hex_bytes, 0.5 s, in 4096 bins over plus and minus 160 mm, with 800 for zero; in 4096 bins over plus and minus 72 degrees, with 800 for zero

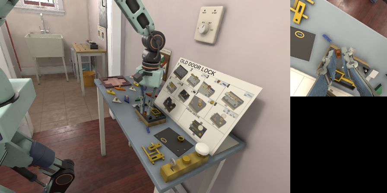R 33 342 542, 0 100 0, -96 0 29, 14. Base. Camera 429, 4 46 89, 100 -9 0

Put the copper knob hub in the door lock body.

4AB6A482D7F57FFC6CFF3800800800
